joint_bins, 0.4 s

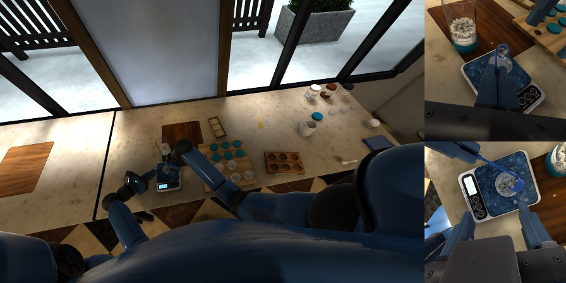R joints -36 15 87 17 -84 -43, 460 139 159, 7 41 -91, 98 -18 0, 66. L joints 35 -11 96 61 -75 89, 454 246 133, 66 -57 -49, -67 -74 -4, 6. Torso joints 770. Base. Head -10 57. Camera 99 -12 922, 53 -10 -84, -18 -98 0

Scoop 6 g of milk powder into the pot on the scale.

128 128 128 128 128 128 179 93 147 174 61 106 207 0 128 128 128 128 128 128
